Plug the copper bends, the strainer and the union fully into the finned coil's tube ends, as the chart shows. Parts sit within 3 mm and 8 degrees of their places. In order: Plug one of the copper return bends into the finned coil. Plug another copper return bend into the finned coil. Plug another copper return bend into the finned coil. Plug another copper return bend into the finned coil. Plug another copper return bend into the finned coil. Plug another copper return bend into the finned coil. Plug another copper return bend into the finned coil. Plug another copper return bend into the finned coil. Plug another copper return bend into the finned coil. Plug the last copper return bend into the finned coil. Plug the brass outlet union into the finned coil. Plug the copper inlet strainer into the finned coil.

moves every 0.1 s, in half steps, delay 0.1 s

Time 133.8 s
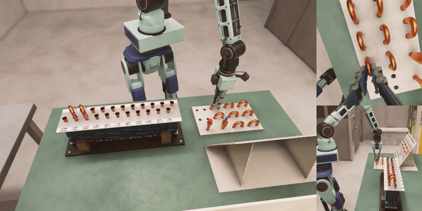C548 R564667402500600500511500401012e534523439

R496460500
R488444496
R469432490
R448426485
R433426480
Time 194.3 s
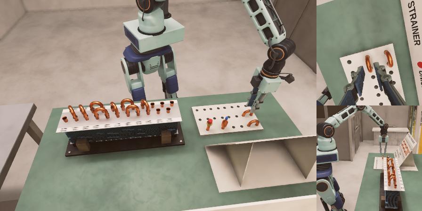C548 R601661391500600500511500401027e551539443

hold
hold
R500506500
R500514500
R500520500500498500500
R498522501
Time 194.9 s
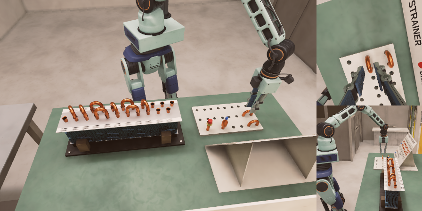C548 R601662391500600500511500401027e552540443

R498520501
R500518500500500500483
R502512499
R500506500
hold
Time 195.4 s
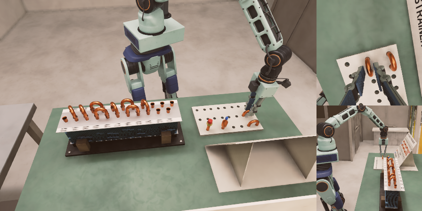C548 R601667391500600500512500401020e553543442

hold
hold
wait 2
R500488500
R500474500
R493458498
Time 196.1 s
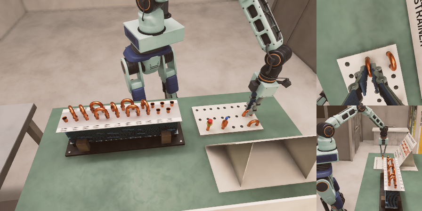C548 R601665391500600500512500401012e553543442

R482446496
R454438491
R429440488
R413444483
R406448483
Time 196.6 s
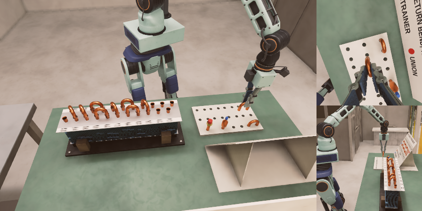C548 R589650389500600500512499401012e545530444

R404448482
R404448482e436448500
R403448480
R403448480
R404448482
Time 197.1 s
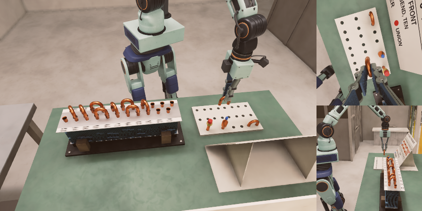C548 R562636384500600500512499401012e528514445

R404448482
R404448482
R406448482500502500500
R406448482
R401450481
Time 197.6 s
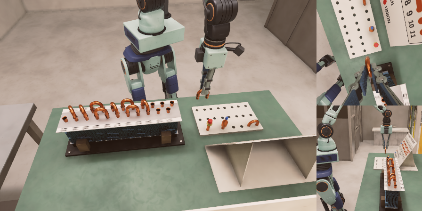C548 R536622379501600499511499401012e513504449

R401456481
R399462480
R396466479
R399468480
R413478483
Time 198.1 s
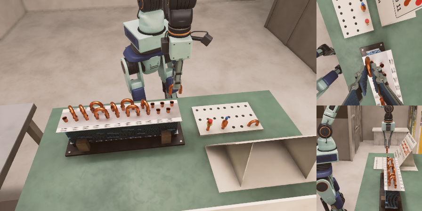C548 R505610373501600500511500401012e500499452

R429494486
R453524490
R475548495
R491552499
R498540501
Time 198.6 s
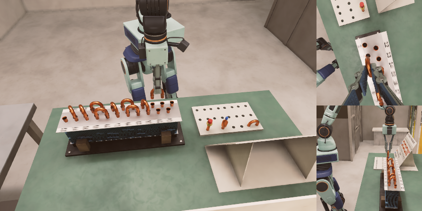C548 R493615371500600500511500401012e497501448

R500520500
hold
hold
hold
R502502499500500500494
R503508501500500500494
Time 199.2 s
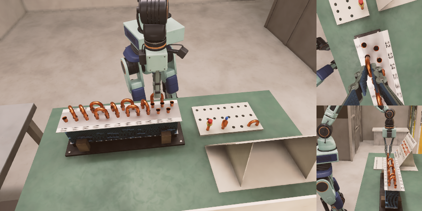C548 R493619371500600500511500401012e498502446

R503512501500498500494
R500512500
R500510500
R500510500
R500510500
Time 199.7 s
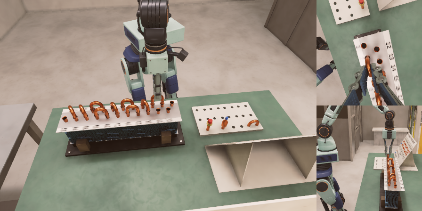C548 R494622371500600500512500401011e498503445

R500510500
R500510500
R500510500
R502508499
R500504500
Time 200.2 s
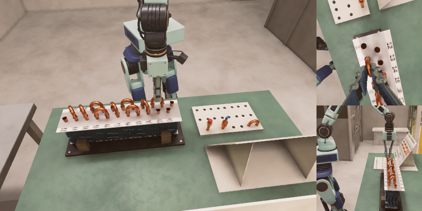C548 R494624371500600500512500401011e498504443

hold
R500504500
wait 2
R500500500
R500500500500500500514
R500500500500500500509
hold
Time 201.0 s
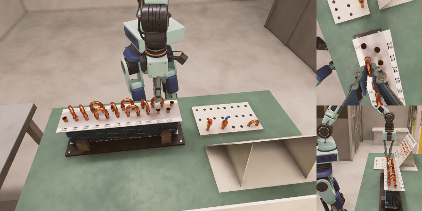C548 R494624371500600500512500401015e498504443

hold
R500492500
R502478499
R504466500
R511456500
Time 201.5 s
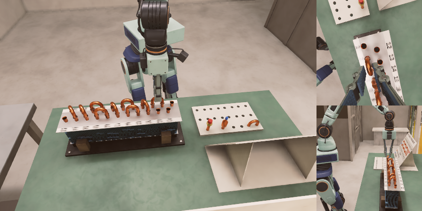C548 R494621371500600500512500401020e498503444

R528462500500500500506
R554484501
R578508503
R591524505
R600534506
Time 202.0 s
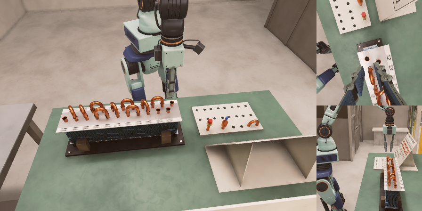C548 R508617372500600500512500401027e501502448

R600538506
R598540504
R596542505
R598542504500502500500
R599542504
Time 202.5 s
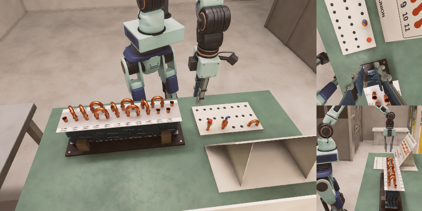C548 R535628373500600500512500401026e514508444

R599544504
R598542504499500498500
R598542506
R600542506e546546485
R598542504
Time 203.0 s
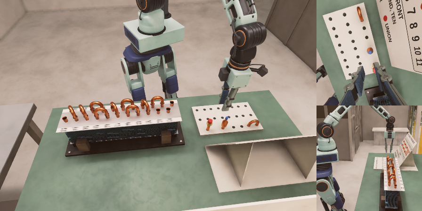C548 R563640374499600500511501401026e529519439

R597542502
R598542504
R600542506
R593542504
R584544503
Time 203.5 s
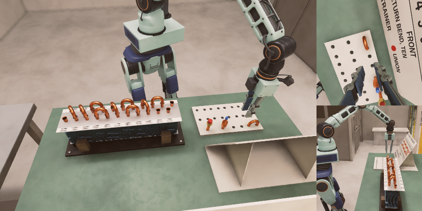C548 R590651376499600500511500401026e543535437

R566542501
R540536500
R519526499
hold
hold
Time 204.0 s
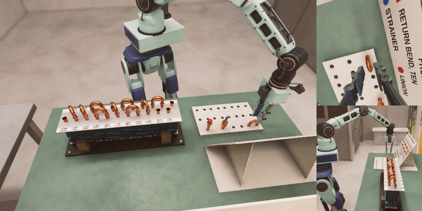C548 R603660376500600500511500401026e551551435

hold
R500500500
R500504500
R499510503
R499516503
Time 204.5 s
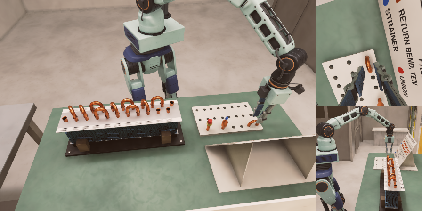C548 R602661376500600500511500401027e551550435

R498520501
R500522500500498500500
R500520500
R500514500500500500484
R500510500
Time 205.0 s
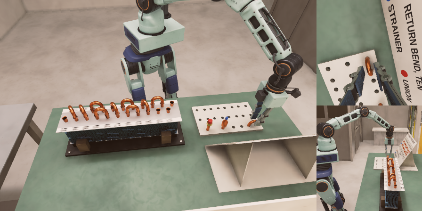C548 R602666376500600500512500401026e552553435

hold
hold
R500502500500500500497
hold
hold
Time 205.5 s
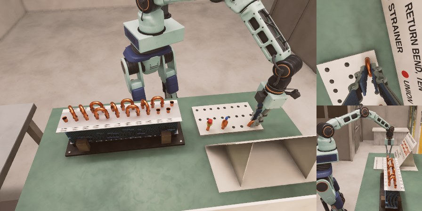C548 R602667376500600500511500401012e552554434

R500490500
R498476501
R494458500
R487444499
R464434494
R439430491
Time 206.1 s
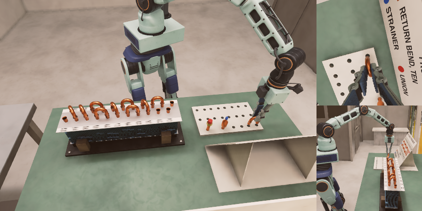C548 R601659376500600500511500401012e550548436

R421430489
R415434489
R413440490
R410444488
R406450488
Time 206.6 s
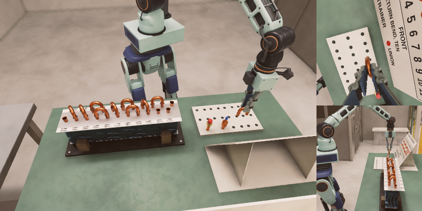C548 R580641374501600499511499401012e538528438

R403454487
R401456487
R403456487
R403456487
R403454487
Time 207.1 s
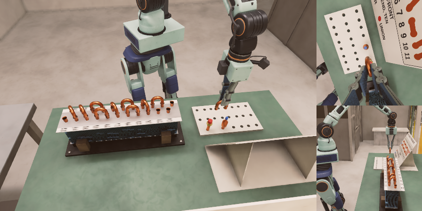C548 R551626370500600500511499401012e521512442

R404454489
R401456487
R403456487
R403456487
R403456487500502500500
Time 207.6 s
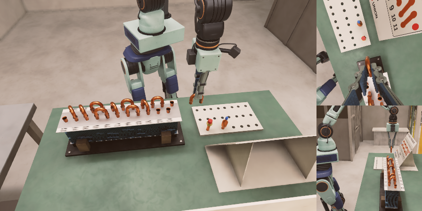C548 R527615367500600500511500401012e510506444

R404462489
R415480489
R430500490
R452530492
R473552497
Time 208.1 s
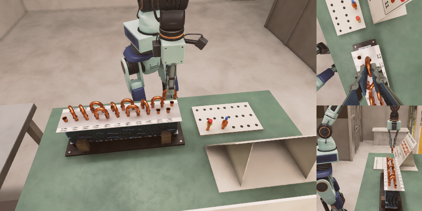C548 R503608364500600500511500401012e501504445

R491550499e495510481
R500536500
R501520502
hold
hold
